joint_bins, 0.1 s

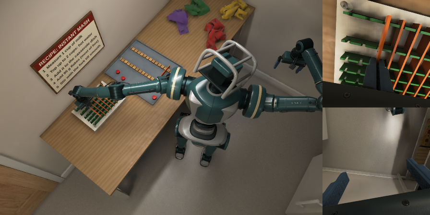R joints 6 115 17 117 124 -98 32, 313 -365 1161, 0 0 -100, 0 100 0, 110. L joints 71 122 -125 49 -44 63 -21, -107 770 881, 0 -1 -100, 93 -38 0, 3. Torso joints 401. Base. Camera -610 72 2379, 38 14 -91, 27 -96 -3

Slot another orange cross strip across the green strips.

128 128 128 128 128 128 128 255 132 127 124 126 128 127 127 0 128 128 128 128
